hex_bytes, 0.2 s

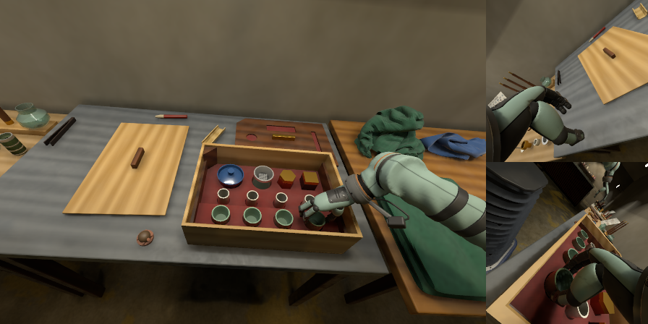R 216 453 239, 0 100 -1, -100 0 4, 38, tips 12 13 105, 18 63 105, 3 64 105. L -471 352 185, 1 100 -1, 33 -1 -95, 42, tips 12 -12 105, 18 -67 105, 3 -67 105. Base. Head -19 35. Camera 524, 5 73 68, 100 -7 0

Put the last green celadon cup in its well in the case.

8007F9863800800800B6A8008008008008008008008008008008008008008008007AD800800800800800800800800800800800800800800
